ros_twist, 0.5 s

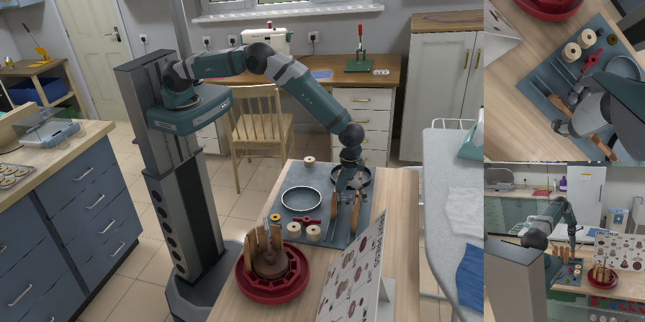R 706 79 920, 57 21 -79, -74 -28 -61, 16, tips 15 38 124, 22 67 91, 4 71 98. Base. Camera 1039 -834 1699, -57 63 -53, 79 59 -14

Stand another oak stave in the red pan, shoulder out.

twist: {linear: {x: 0.007, y: 0.003, z: -0.042}, angular: {x: 0.00, y: 0.00, z: 0.00}}
gripper: {position: 0.017}
thumb: {thumb_x: 0.000, thumb_y: 0.000, thumb_z: 0.000}
index: {index_x: 0.000, index_y: 0.000, index_z: 0.000}
middle: {middle_x: 0.000, middle_y: 0.000, middle_z: 0.000}
cmd_vel: {linear: {x: 0.000, y: 0.000}, angular: {z: 0.000}}
